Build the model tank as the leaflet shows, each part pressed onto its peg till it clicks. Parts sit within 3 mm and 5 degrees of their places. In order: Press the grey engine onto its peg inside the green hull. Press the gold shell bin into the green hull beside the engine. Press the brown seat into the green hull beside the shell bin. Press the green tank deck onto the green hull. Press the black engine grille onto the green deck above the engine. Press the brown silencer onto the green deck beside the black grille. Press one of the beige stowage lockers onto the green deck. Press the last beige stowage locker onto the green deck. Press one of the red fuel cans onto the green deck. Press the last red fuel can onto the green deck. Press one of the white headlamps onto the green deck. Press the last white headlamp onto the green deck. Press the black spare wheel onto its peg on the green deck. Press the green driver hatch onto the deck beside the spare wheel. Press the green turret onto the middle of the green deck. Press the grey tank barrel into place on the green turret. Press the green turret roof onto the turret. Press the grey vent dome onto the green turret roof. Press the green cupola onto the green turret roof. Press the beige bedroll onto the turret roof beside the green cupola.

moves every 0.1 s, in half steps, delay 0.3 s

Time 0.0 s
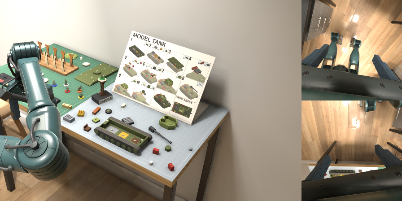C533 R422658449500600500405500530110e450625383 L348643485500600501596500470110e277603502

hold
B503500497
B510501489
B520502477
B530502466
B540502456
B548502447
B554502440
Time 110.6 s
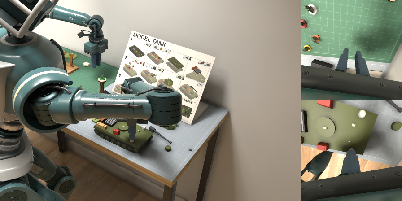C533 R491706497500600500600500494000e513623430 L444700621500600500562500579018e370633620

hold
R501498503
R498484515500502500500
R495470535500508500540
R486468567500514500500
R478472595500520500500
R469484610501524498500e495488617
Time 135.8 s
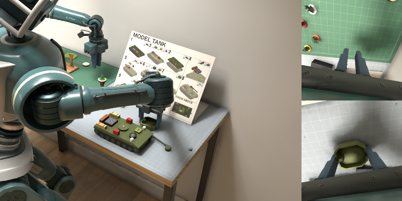C533 R508721536500600500589500454067e511635467 L444701621500600500562500579018e370633620

R468414475e503438469
R461420468500502500500
R455440462500504500500
R440468453499504502500
R427492443497504501500
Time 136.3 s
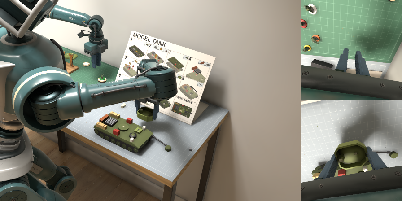C533 R501702531501600500588499453067e512622460 L444701621500600500562500579018e370633620

R431510445498504499500
R442520454500504500500
R462526469
R482528484
R493518496
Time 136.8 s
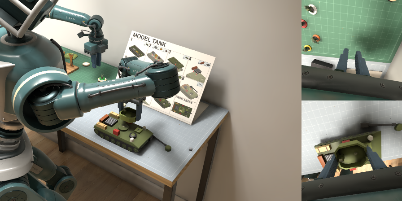C533 R484700517502600500586499449067e512618453 L444701621500600500562500579018e370633620

hold
hold
hold
R501504498
R501510498499500502500
R501512498
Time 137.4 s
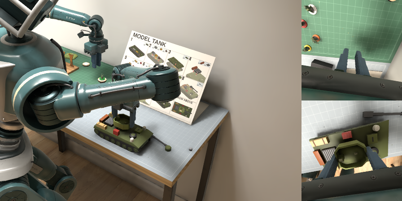C533 R482704515501600500586499449067e513620453 L444701621500600500562500579018e370633620

R500510500e500498504
R500510500
R500510500
R500514500
R500522500
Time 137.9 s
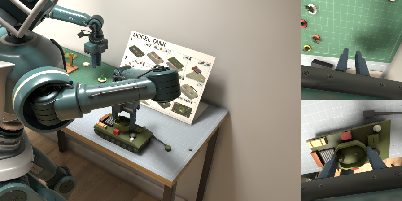C533 R482707515500600499586499449067e513621454 L444701621500600500562500579018e370632620

R500528500
R500532500
R500532500
R500530500
R500516500
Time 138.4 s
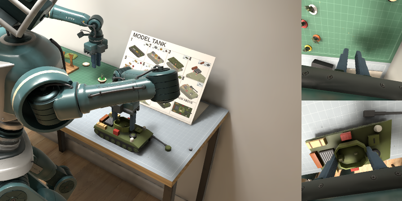C533 R482707515500600499586499449067e513621454 L443700620500600500562500579018e370632620

R500504500
R500500500
hold
hold
hold
R500500500500500500510
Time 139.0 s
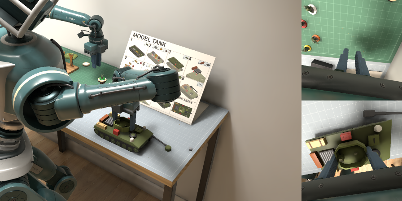C533 R482707515500600499586499449067e513621453 L444701621500600500562500579018e370633620

R500500500500500500505
hold
hold
R500498500
R500480500
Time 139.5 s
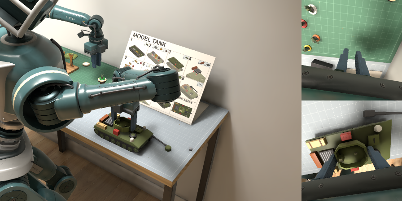C533 R482707515500600499586499449072e513621453 L444700621500600500562500579018e370632620

R502460501500498500500
R510454499500488500500
R521458497499474502500
R541472495499454502500
R558484494500438500460
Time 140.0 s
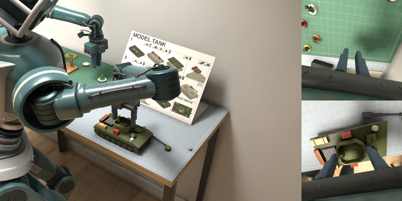C533 R483699515500600500589500455072e513618451 L444701621500600500562500579018e370632620

R566494492497430501460
R569500491497426501460e501506475
R568510493500422500462
R568518493500424500500
R566532492498426499500
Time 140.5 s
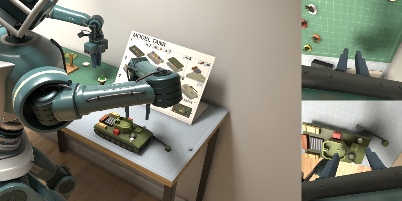C533 R498696513500600499600500508055e513618443 L444701621500600500562500579018e370633620

R562544492498430499500
R548548495500444500500
R534548498500462500500
R520542498498478499500
R506534499
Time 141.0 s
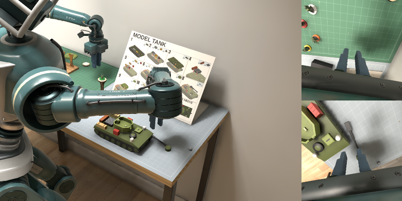C533 R516707511500600500572500570026e514626440 L444701621500600500562500579018e370633620

R500520500
hold
hold
hold
R500510500
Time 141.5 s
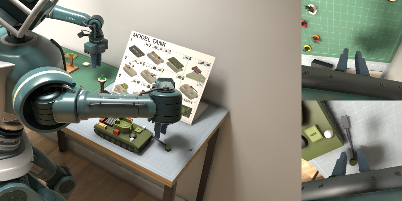C533 R518713511500600500567500574026e515630441 L444701621500600500562500579018e370633620

R501522503
R501528503
R500526500
R500522500e500504507
R500520500
R500514500
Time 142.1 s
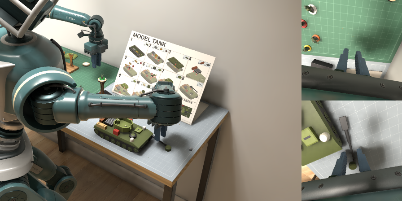C533 R518718512500600500567500574026e515633443 L444701621500600500562500579018e370633620

hold
hold
R500500500500500500484
hold
hold
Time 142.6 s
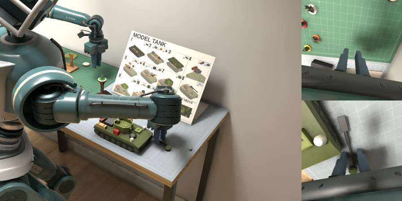C533 R518721512500600500567500574026e515634444 L444701621500600500562500579018e370632620

hold
hold
R503500502
R507500507
R510500514
R515500517
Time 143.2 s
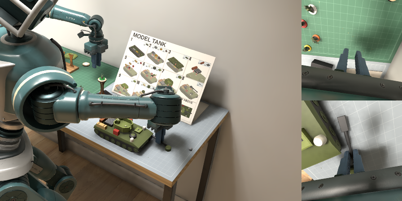C533 R518721512500600500567500574009e515634444 L444701621500600500562500579018e370632620

R517500518
R515500517500500500497
R513500513
R508500510
R504500505501500498504
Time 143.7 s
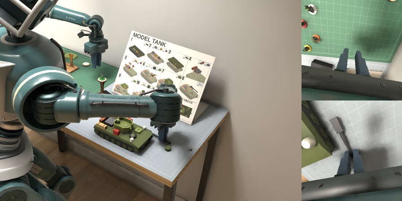C533 R522721516500600500567500574009e515635448 L444701621500600500562500579018e370632620

hold
R500500500500500500500
hold
hold
hold
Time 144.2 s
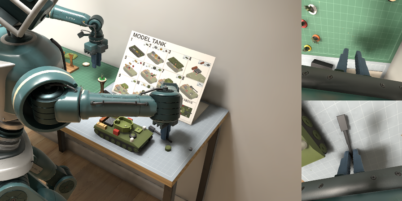C533 R523721518500600500567500574009e515635449 L444701621500600500562500579018e370632620

R500500500500500500517
hold
hold
hold
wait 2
R500490500
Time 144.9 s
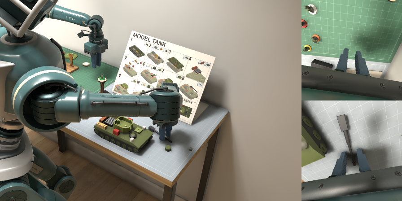C533 R523721518500600500567500574026e515635449 L444701621500600500562500579018e370632620

R498474503
R488464511
R472466525
R461474537
R452484543
R457494539
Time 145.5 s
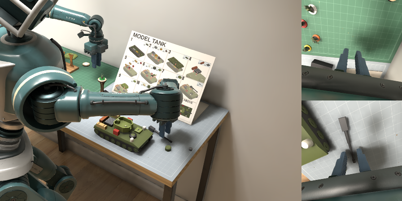C533 R521716519500600500567500574026e515632450 L444701621500600500562500579018e370632620

R470498529
R483502515
R491502506
hold
hold
